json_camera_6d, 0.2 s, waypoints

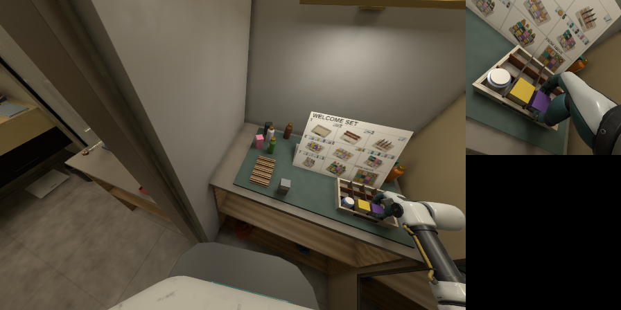R 609 228 654, 1 67 74, 37 -69 62, 41, tips 16 16 124, 24 72 125, 6 72 126, -10 43 56, -22 42 51. Base. Camera 717, 0 -66 -75
{"arm": {"position": [0.609, 0.228, 0.654], "rotation": [-0.929, -0.269, 0.256, 0.371, -0.693, 0.618], "gripper": 0.041, "thumb": [0.016, 0.016, 0.124], "index": [0.024, 0.072, 0.125], "middle": [0.006, 0.072, 0.126], "ring": [-0.010, 0.043, 0.056], "little": [-0.022, 0.042, 0.051]}, "base": [0.000, 0.000, 0.000]}

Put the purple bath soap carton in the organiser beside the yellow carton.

{"arm": {"position": [0.609, 0.227, 0.654], "rotation": [-0.928, -0.272, 0.256, 0.374, -0.691, 0.619], "gripper": 0.049, "thumb": [0.016, 0.011, 0.124], "index": [0.024, 0.077, 0.125], "middle": [0.006, 0.077, 0.126], "ring": [-0.010, 0.042, 0.056], "little": [-0.021, 0.040, 0.052]}, "base": [0.000, 0.000, 0.000]}
